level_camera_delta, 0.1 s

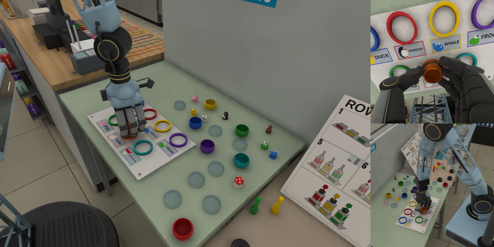R -180 504 574, 2 100 -3, 45 -3 -89, 41, tips 0 -31 175, 30 24 177, 0 33 179, -30 27 178. Base. Camera 548, 2 65 76, 100 -2 0

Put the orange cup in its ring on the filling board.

R500503499500500500485t500507498i500501500m500489498r500499499 B500500500
